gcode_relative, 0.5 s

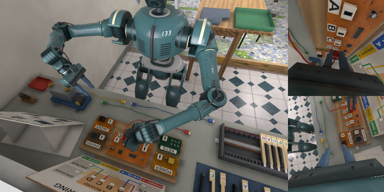R 424 -237 220, 0 50 -87, 100 0 0, 38. L 552 -3 80, -1 -57 -82, 100 0 -2, 19. Base. Camera 769 203 770, -56 -24 -79, -34 94 -5

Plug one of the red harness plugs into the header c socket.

T2 G91 G1 X0.4 Y1.0 Z-8.6 A0.0 B0.5 C0.5 S9.0
